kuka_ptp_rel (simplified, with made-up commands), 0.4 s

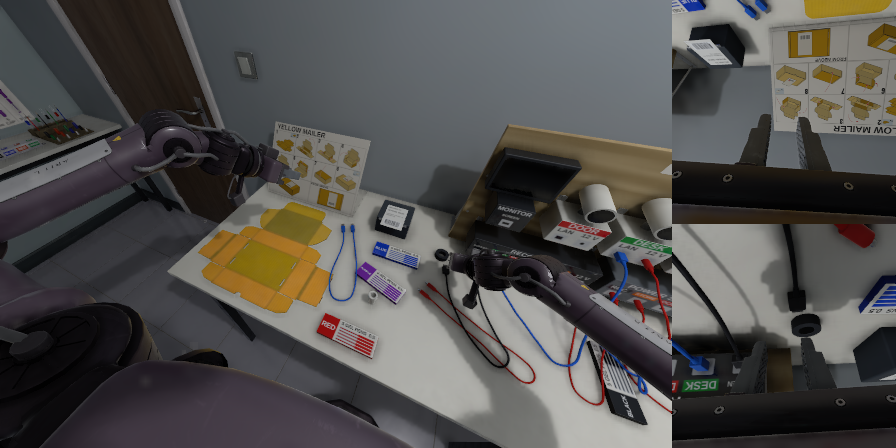R joints 62 42 -80 90 -39 -40 106, 640 -153 76, 64 7 -76, -11 99 0, 33. L joints 74 93 -65 119 -46 -6 101, 553 353 314, 76 -21 -62, 26 97 0, 25. Torso joints 746. Base. Head 24 46. Camera 128 34 658, 63 28 -72, 41 -91 0

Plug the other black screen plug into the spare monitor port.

R: PTP_REL {A1 -1.13, A2 -1.48, A3 -1.19, A4 -1.02, A5 2.02, A6 0.97, A7 -2.43}
R: GRIP(29.1)
L: PTP_REL {A1 0.01, A2 0.11, A3 0.01, A4 0.13, A5 0.02, A6 0.01, A7 0.04}
